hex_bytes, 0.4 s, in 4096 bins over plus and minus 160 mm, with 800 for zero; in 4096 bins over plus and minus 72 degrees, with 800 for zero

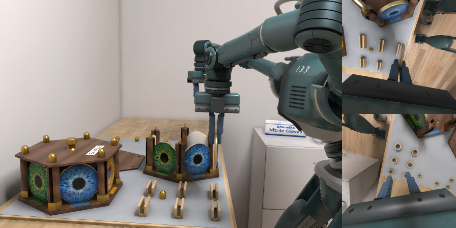R 126 168 1333, 1 100 0, -91 0 -41, 36. L 119 207 852, -1 100 0, 100 1 -10, 6. Base. Camera 373, 0 17 99, 100 -1 0

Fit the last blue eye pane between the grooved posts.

800800800800800800AB991876D5C37F97FD9C1FF3800800800
